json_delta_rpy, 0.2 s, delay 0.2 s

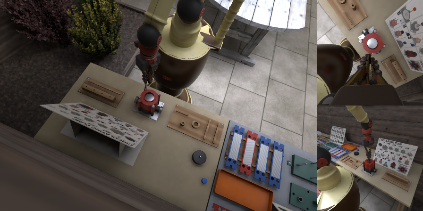R 389 -58 1020, 0 -1 -100, 86 -51 0, 4. Base. Camera 827 124 1756, -41 -9 -91, -39 92 8

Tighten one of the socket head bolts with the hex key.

{"arm": {"position": {"x": 1.1, "y": -2.8, "z": -0.2}, "rotation": {"roll": 0.1, "pitch": 0.0, "yaw": -25.8}, "grip": 0.00}}
